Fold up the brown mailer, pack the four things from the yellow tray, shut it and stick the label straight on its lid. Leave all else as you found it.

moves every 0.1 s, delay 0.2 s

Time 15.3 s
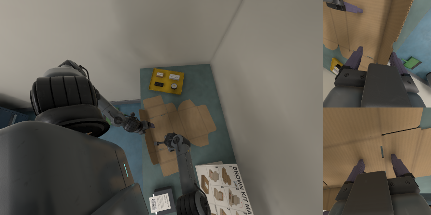C570 R514745269500600500530500405080e528636205 L478726294533594510410534472080e404617329 E566569

L533501508497500510500
L533505508497500509500
L532510507498500507500
L530516506
L526520505
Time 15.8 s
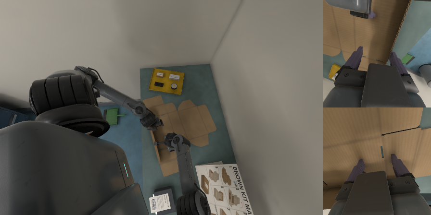C570 R514745269500600500530500405080e528636205 L493726297517598505406517471080e414626327 E566569

L520523505
L514523504
L505521501500499498500
L496516498500499497500
L486504495500499498500
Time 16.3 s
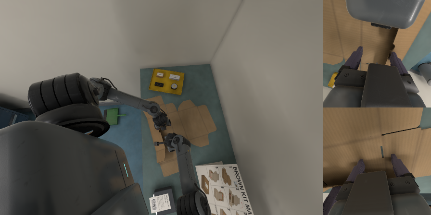C570 R514745269500600500530500405080e528636205 L504735300511599504405512472082e427636321 E566569

L476491492499499500500
L467484491499500502500
L460485490499500504500
L453496488499500505500
L453505488498500506500
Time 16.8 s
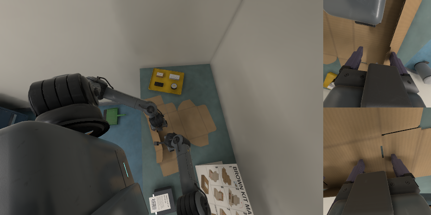C570 R514745269500600500530500405080e528636205 L496731296508600502405508471080e421633322 E566569

L469505493
hold
L498500501
hold
L498501506500499501500
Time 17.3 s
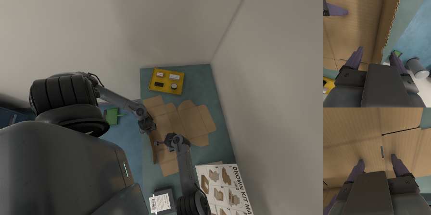C570 R514745269500600500530500405080e528636205 L478732291501600500404500470080e412628324 E566569

L490506526500493500500
R500512500 L482511548500487500500
L478513559500484500500
L481513559500483500500
L484513560501484500500
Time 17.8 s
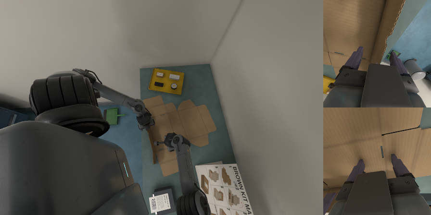C570 R514745269500600500530500405080e528636205 L474735302500600500408500461080e410624327 E566569

L490512559501483500500
L504503551500478500500
L518493541500473500500
L527490526500470500500
L531491512500469500500e515521487
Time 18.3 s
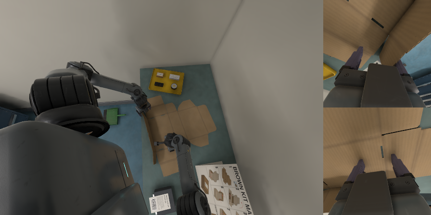C570 R514745269500600500530500405080e528636205 L468740332500600500428500431080e410620331 E566569

L528493497500469501500
L522495485500469501500
L512497474500469500500
L503499466501468500500
L489502465501469500500
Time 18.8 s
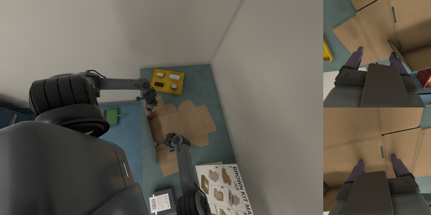C570 R514745269500600500530500404080e528636205 L482736336500600499479499402080e417630324 E566569

L483503468500472500500
L486502480500483500500
L498500495500495500500
L516500511499500500500
L533501522497500499500
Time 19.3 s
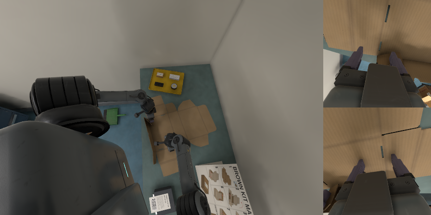C570 R514745269500600500530500404080e528636205 L479737319500600500529500404080e408634310 E566569

L541501527497500499500
L541501528497500500500
L540502526497500500500
L540503526498501499500
L541506525498501499500
